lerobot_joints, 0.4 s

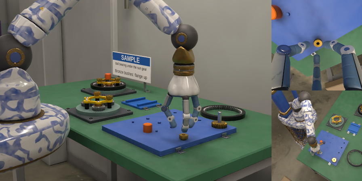R joints 10 40 -35 101 31 48 7, 441 -283 883, 1 0 -100, 38 -92 1, 37, tips 0 -27 146, 23 13 147, -23 13 146. Torso joints 530. Base. Camera -350 -1003 1223, 63 74 -22, 76 -65 0
{"j1.pos": 10.4, "j2.pos": 40.5, "j3.pos": -35.3, "j4.pos": 101.4, "j5.pos": 30.5, "j6.pos": 47.6, "j7.pos": 7.3, "grip.pos": 26, "thumb_x.pos": 0.0, "thumb_y.pos": -26.9, "thumb_z.pos": 146.1, "index_x.pos": 23.2, "index_y.pos": 13.3, "index_z.pos": 146.6, "middle_x.pos": -22.7, "middle_y.pos": 13.4, "middle_z.pos": 146.3, "t1.pos": 530.0, "forward.pos": 0.0, "left.pos": 0.0, "turn_left.pos": 0.0}

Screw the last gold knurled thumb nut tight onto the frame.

{"j1.pos": 10.8, "j2.pos": 40.6, "j3.pos": -34.8, "j4.pos": 101.7, "j5.pos": 31.0, "j6.pos": 46.8, "j7.pos": 6.8, "grip.pos": 26, "thumb_x.pos": 0.0, "thumb_y.pos": -26.3, "thumb_z.pos": 145.9, "index_x.pos": 23.6, "index_y.pos": 12.8, "index_z.pos": 146.5, "middle_x.pos": -22.9, "middle_y.pos": 13.7, "middle_z.pos": 146.2, "t1.pos": 530.0, "forward.pos": 0.0, "left.pos": 0.1, "turn_left.pos": 0.0}
